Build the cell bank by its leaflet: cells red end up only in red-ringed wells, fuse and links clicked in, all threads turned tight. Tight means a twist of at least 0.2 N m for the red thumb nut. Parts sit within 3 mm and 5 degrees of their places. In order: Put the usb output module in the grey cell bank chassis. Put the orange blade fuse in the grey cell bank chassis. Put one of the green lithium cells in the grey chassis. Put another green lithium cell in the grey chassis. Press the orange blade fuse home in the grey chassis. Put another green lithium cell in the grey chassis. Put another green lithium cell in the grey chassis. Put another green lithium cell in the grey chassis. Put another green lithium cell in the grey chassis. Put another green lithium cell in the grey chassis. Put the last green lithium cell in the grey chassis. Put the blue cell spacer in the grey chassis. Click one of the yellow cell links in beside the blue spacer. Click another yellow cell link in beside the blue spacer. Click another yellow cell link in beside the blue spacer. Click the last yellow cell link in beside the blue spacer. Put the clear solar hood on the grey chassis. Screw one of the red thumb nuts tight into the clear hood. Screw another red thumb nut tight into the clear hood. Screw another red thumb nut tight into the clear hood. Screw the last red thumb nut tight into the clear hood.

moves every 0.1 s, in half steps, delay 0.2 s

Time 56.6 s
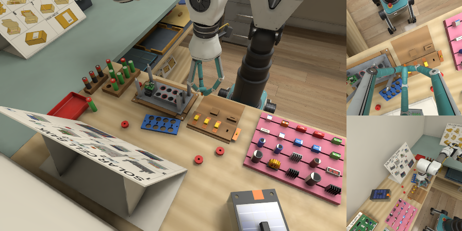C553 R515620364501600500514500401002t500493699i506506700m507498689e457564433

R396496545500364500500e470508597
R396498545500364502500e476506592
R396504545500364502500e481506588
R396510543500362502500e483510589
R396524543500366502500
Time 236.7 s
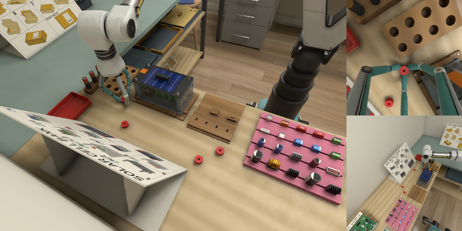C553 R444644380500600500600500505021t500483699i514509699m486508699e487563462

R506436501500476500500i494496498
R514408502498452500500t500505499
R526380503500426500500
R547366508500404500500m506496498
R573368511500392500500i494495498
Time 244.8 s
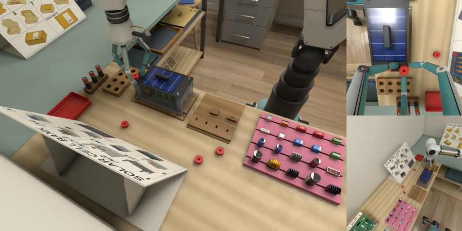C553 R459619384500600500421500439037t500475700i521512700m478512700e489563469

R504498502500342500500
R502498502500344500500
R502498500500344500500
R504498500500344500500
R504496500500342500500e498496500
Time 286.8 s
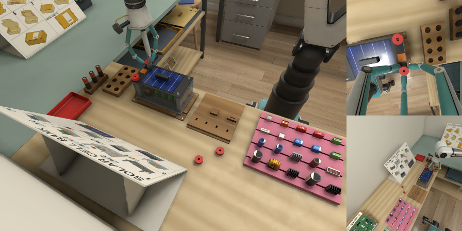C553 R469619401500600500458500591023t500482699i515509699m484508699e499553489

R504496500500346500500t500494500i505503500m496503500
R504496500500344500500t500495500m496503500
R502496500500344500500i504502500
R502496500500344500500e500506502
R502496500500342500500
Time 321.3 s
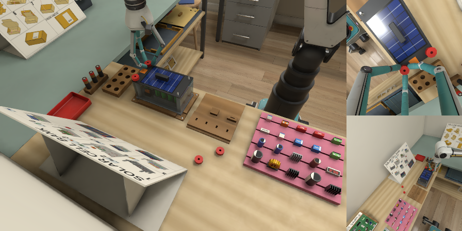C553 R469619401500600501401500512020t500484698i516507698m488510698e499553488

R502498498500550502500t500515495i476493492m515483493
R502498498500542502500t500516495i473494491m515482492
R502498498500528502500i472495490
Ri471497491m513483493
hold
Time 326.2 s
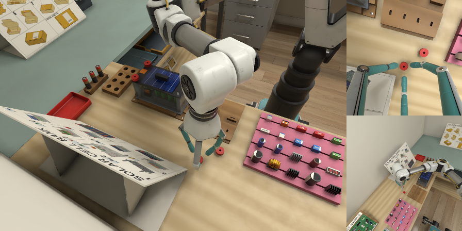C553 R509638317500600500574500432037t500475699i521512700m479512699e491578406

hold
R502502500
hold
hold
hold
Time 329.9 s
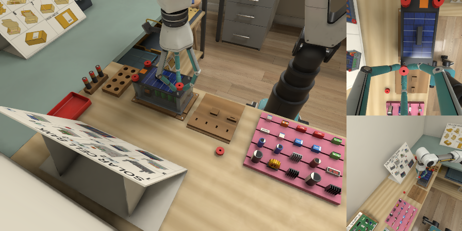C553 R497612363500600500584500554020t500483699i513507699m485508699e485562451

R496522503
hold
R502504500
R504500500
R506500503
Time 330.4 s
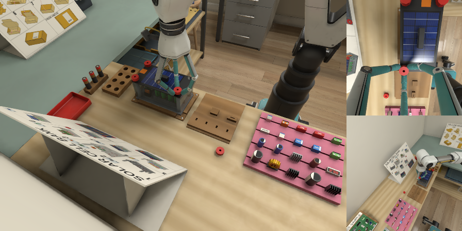C553 R495617364500600500584500554020t500483699i513507699m485508699e485564453

hold
R504500502t500505499i491497497m509495496
R502498502t500504499i493498498m507496497
R500498502
R500498500
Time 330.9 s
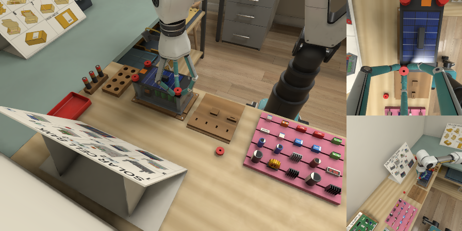C553 R496618364500600500584500554020t500483699i514507699m485508699e486564453

R502500500
R502502500
Ri493496497m508494497
R504502500i492496497m509494497
Rt500505499i491495497m510494497
Rt500506498i490495497m511493496
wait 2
R502502500500546500500t500510497i485493494m515491494
R504502500500592500500t500511497i483492494m517490494
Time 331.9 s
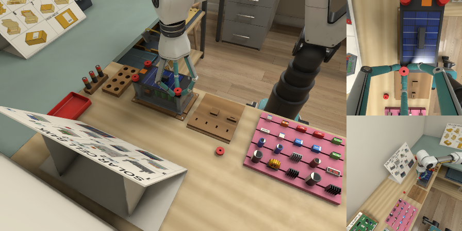C553 R495619364500600500584500554020t500483698i514507699m485508699e486564454

R504500500500630500500t500511497i482492494
R504500500500644500500m517489493e500496502
R504500499500650500500m517488493
R504500499500652500500
R504500499500652500500
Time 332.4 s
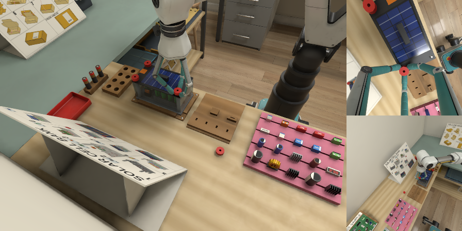C553 R495619364500600500600500499019t500484698i514507699m486509699e486564454

R504500499500652500500
R504502499500652500500i481494494m516489494
R502502498500654500500e501496504
R502500498500654500500
R502500498500654500500
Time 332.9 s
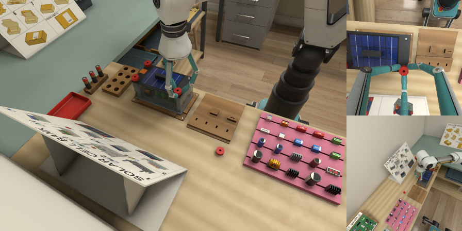C553 R496619364500600500558500419019t500483698i513506699m486508699e485564453

R502502498500652500500
R500502498500652500500
R500500500500652500500
R500500500500652500500
R500502500500652500500e500498504
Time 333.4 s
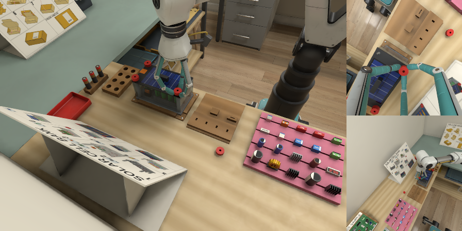C553 R496619363500600500449500414019t500483698i513507699m485508699e485564453

R502502500500652500500
R502502502500652500500
R502500502500652500500
R502500502500652500500
R502502502500644500500e501498504
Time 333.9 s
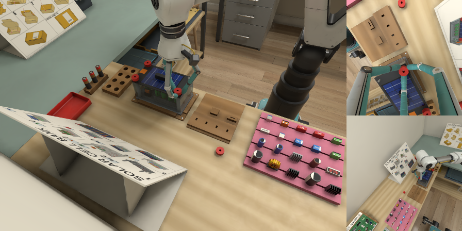C553 R495619363500600500400500502019t500483698i512507699m485508699e485563453

R502502502500606500500
hold
R504500500500526500500
hold
hold
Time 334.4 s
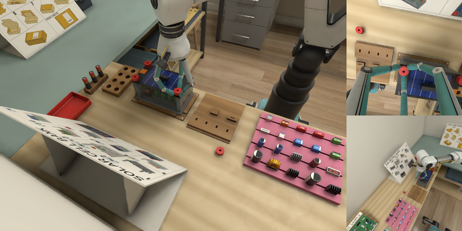C553 R495619364500600500435500576019t500483698i512507699m485508699e485563453

hold
hold
R504500500500490500500t500506498i491496497m509495497
R504498500500474500500t500499500i500500501m500500501
R506498503500434500500i501500500m499500500
R506496503500394500500t500498500i501500500m499501500
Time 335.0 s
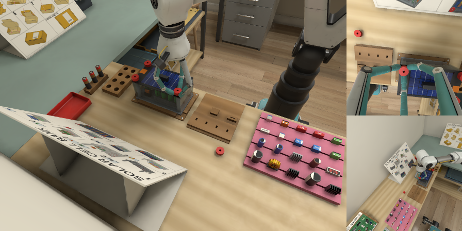C553 R495619364500600500438500578020t500483698i513507699m485508699e485563453

R506498503500364500500t500498500i502501499m499501499e501498506
R504496502500350500500t500498500i502501500m498502500
R504496500500346500500t500495500i507503499m496503500
R504496500500344500500t500496501i508503500
R502498500500344500500t500497501i506503500m497502500
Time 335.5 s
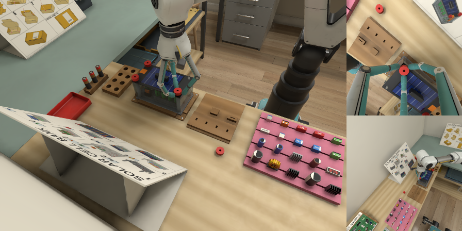C553 R495619364500600500402500521026t500480699i516510699m482509699e485563453

R502498500500342500500i501501500
R504498500500342500500t500499500i499500500e501498508
R504496500500342500500
R504496500500344500500
R502498500500344500500
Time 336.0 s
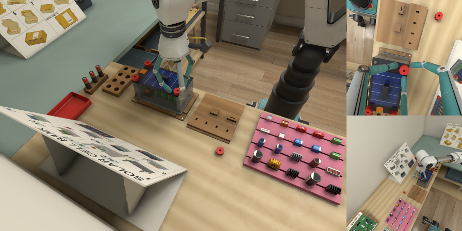C553 R495619364500600500428500430037t500476700i522513699m478512699e485564453

R502498500500344500500
R502498500500344500500
R504496500500344500500
R504496500500342500500e500498504
R504498502500342500500
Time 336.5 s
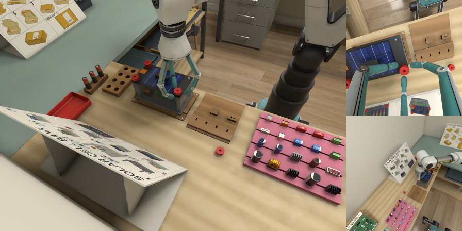C553 R495619364500600500539500408037t500475699i522513699m478512699e486564453

R502498502500342500500
R502498502500344500500
R502496500500344500500
R504498500500344500500
R504498500500344500500e500498502
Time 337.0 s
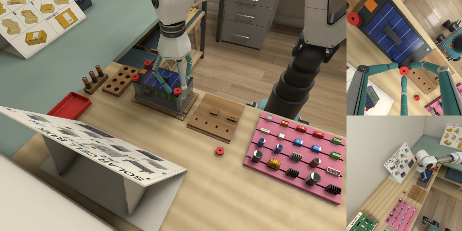C553 R495619364500600500600500492037t500475699i522513699m478512699e485564453

R504498500500344500500
R502496500498342500500
R502496500498342500500
R502496502498350500500
R504498502500392500500
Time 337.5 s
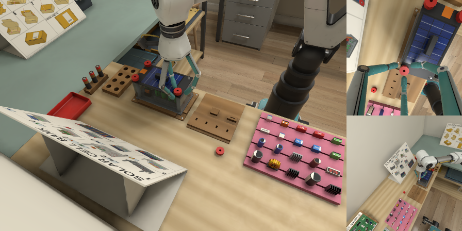C553 R496619364500600500554499584037t500475699i522513699m478512699e485564453

R504498500500438502500
hold
hold
R502498500500498500500
hold
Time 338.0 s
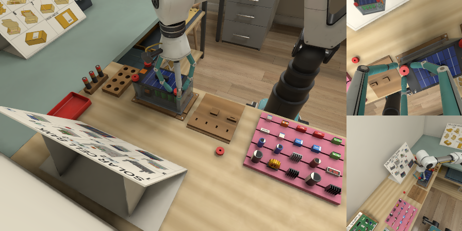C553 R495619364500600500487500599037t500475699i522513699m478512699e485565453

hold
Rt500505500i496498500m505498500
Rt500511500i491495500m509495500
Rt500503499i497498499m504498499
Rt500509497i489493496m511494496
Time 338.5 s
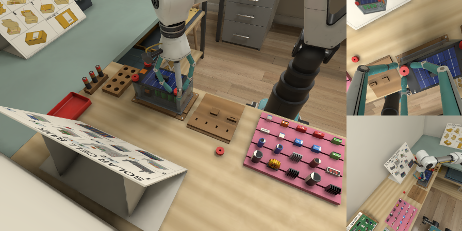C553 R495619364500600500486500599035t500476699i521512699m479512699e485565453

Rt500515494i482489493m519489492
Rt500519494i478487492m523487491
R502496502500526500500t500511497i486492496m515492495
R502496502500574500500i486492495e501496506
R502496502500618500500
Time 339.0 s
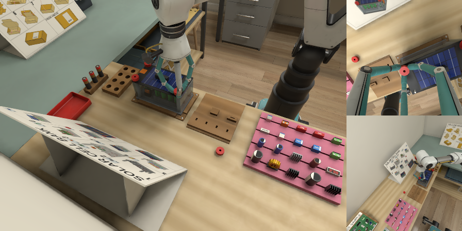C553 R496619364500600500486500599019t500484698i514508698m486508698e485565453

R502496502500644500500
R502496502500654500500
R502496500500658500500t500512496i484492494m516491494e501496506
R504496500500658502500t500514496i482491493m518490493
R504496502500660502500t500515495i479489492m521489492
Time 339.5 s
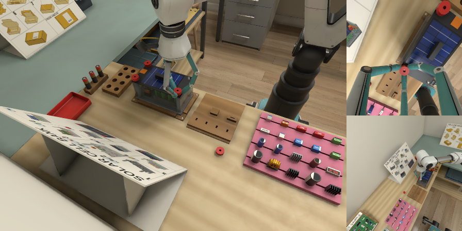C553 R495619364501600500556500583020t500484698i514508698m486508698e485564453

R504498502500660500500t500516495i478488491m522488491
R504496500500660500500
R504496500500660500500
R504496500500658500500e500496502
R504496500500658500500
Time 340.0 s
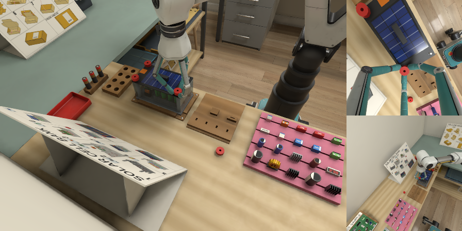C553 R495619364500600500599500487019t500484698i514508698m486508698e486564454

R504496500500660500500
R504496500500660500500
R504496500500660500500
R504496500500660500500
R504496500500660500500e500494502
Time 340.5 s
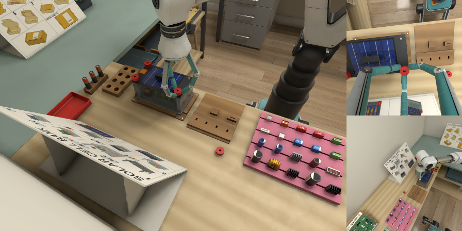C553 R495619364500600500533500406019t500484698i514508698m486508698e485564453

R502496500500660500500
R502496500500658500500
R502496500500658500500
R502496500500660502500
R502496500500660502500m522490491
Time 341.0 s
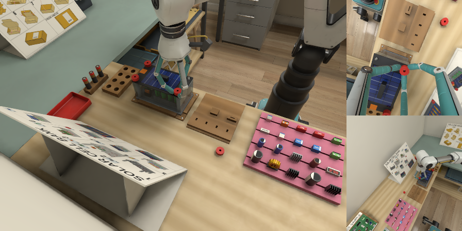C553 R495619364500600500430500428019t500484698i514508698m486508698e485563453

R502496500500660502500e501496506
R502496500500660500500
R502496500500660500500
R502496500500634500500
R502496500500586502500
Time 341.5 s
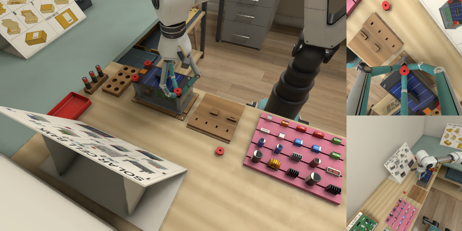C553 R496619364500600500405500530019t500484698i514508698m487508698e485563453

hold
hold
R502496500500504500500
hold
R502496502500498500500t500512496i482492493m517492494
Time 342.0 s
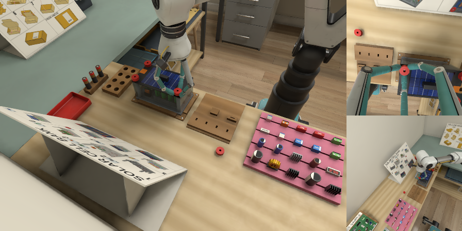C553 R496619364500600500438500578019t500484698i514508698m486508698e485563453

R502496502500490500500t500504499i494497498m506497498
R502496502500474500500t500499500i501500500m499500500
R502496502500434500500t500499500i501500500m499501500
R502496500500394500500t500499500i502501500m499501500
R504496500500364500500t500498500i502501500m499502500e500498502
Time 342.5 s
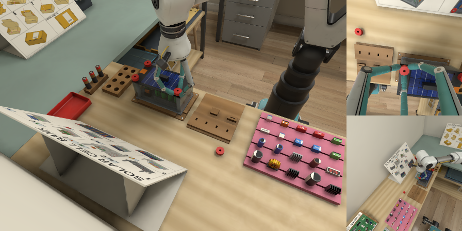C553 R495619364500600500435500576021t500483699i515508698m485508699e485563453

R504498500500350500500t500495500i504502500m496503500
R504498500500346500500t500494500i504502500
R504498500500344500500i504502501m496502501
R502498500500344500500t500498501
R502498500500342500500
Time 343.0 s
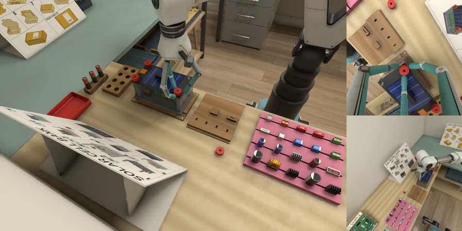C553 R495619364500600500400500499032t500477699i519511699m481511699e485563453

R502496500500342500500m499501500e501498506
R504496502500342500500
R504496502500344500500
R504498502500344500500
R502498500500344500500
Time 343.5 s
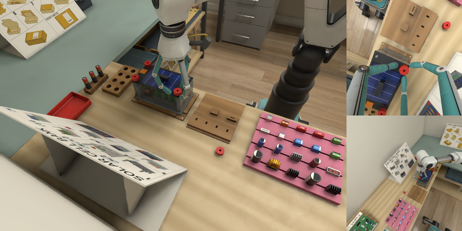C553 R495619364500600500455500411037t500475700i521512699m478512700e485563453

R502498500500342500500
R504498500500342500500e500498500
R504498500500342500500
R504496500500344500500
R504496500500344500500
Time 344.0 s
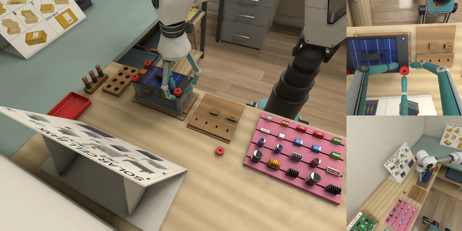C553 R495619364500600500558500419037t500475700i521512699m478513700e486564454

R502496500500344500500
R502498500500342500500
R502498500500342500500e501498508
R504498502498342500500
R504496502498344500500
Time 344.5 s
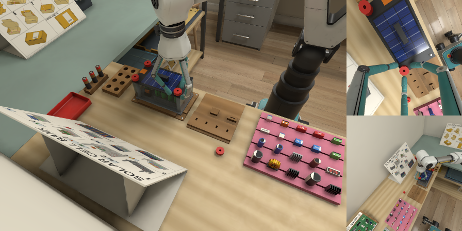C553 R495619364501600500599499514037t500475700i521512699m478513700e485564453

R504498502500344500500
R502498500500344502500
R502496498500350502500
R504496500500390500500
hold
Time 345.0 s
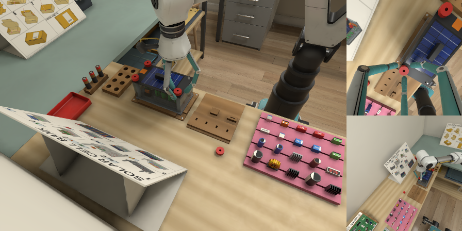C553 R495619364501600500543500590037t500475700i521512699m478513700e486564453

hold
hold
hold
hold
R502498500t500506500i495497500m505497500
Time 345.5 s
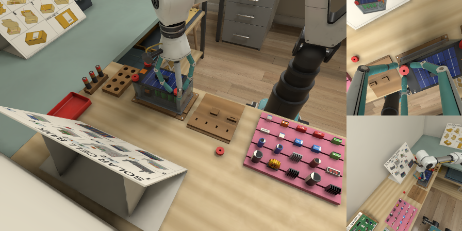C553 R495619364500600500486500599037t500475700i521512699m478513700e486565453

Rt500511500i491495500m510494500
Rt500505498i493496498m507496498
Rt500501500i499500500m501499500
Rt500505499i495497499m506496498
Rt500513497i485492495m515491495
Rt500520493i477487490m524486490
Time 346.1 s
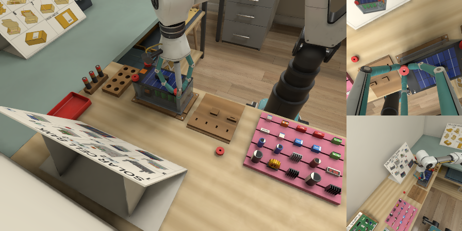C553 R495619364500600500486500599024t500482699i516509699m484509699e486565453

Rt500520492i476486489m525485489
R504496500500526500500t500519493
R504496502500572500500e501494510
R504496502500616502500m523484490
R504496502500644502500m522484490
R504496502500654502500
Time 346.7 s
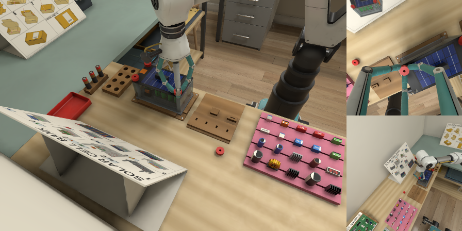C553 R495619364501600500499500600019t500485699i513508699m487509699e486565453

R502496500500658500500
R502496500500660500500
R502496500500660500500e500494504
R504496500500660500500
R504496500500660500500
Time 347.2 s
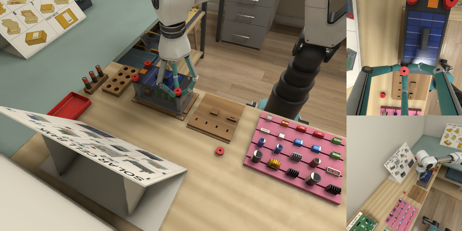C553 R495619364500600500586500552019t500484699i513508699m487509699e486564453

R502496500500660500500
R502496502500660500500
R502496500500660500500
R504496500500660500500m522483490
R504496500502660500500e500494500
